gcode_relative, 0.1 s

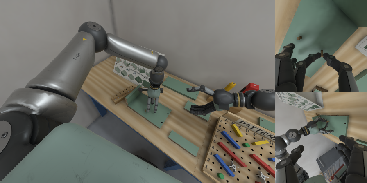R 496 -87 229, -2 86 -50, -23 -49 -84, 97, tips 0 -58 145, 23 57 147, 0 57 147, -23 57 147. L 525 114 55, 0 0 -100, 95 32 0, 3, tips 0 14 144, 23 -78 145, 0 -7 146, -23 -78 144. Base. Camera 125 32 638, 57 28 -77, 43 -90 0

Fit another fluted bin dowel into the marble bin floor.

T1 G91 G1 X0.0 Y0.0 Z0.0 A0.0 B0.0 C0.0 S97.8
T2 G91 G1 X0.3 Y0.1 Z-1.2 A0.0 B0.0 C0.0 S0.0
